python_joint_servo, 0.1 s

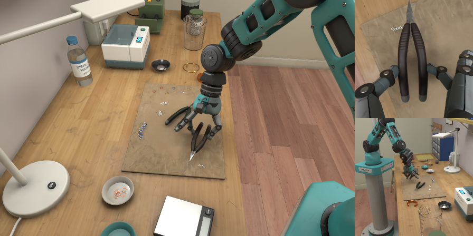R joints 20 48 104 -25 41 -24, 455 -50 61, -13 39 -91, 95 31 0, 36, tips 0 -28 121, 19 71 120, 0 23 122, -19 71 120. Camera 211 372 612, 44 -55 -71, -77 -64 2
arm.servo_j([0.356, 0.830, 1.821, -0.438, 0.719, -0.419])
arm.gripper.move(0.036)
arm.move_thumb(0.000, -0.028, 0.121)
arm.move_index(0.019, 0.071, 0.120)
arm.move_middle(0.000, 0.023, 0.122)
arm.move_ring(-0.019, 0.071, 0.120)

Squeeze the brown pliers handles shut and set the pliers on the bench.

arm.servo_j([0.330, 0.867, 1.712, -0.496, 0.715, -0.198])
arm.gripper.move(0.021)
arm.move_thumb(0.000, 0.007, 0.104)
arm.move_index(0.019, 0.075, 0.117)
arm.move_middle(0.000, -0.023, 0.091)
arm.move_ring(-0.019, 0.075, 0.117)
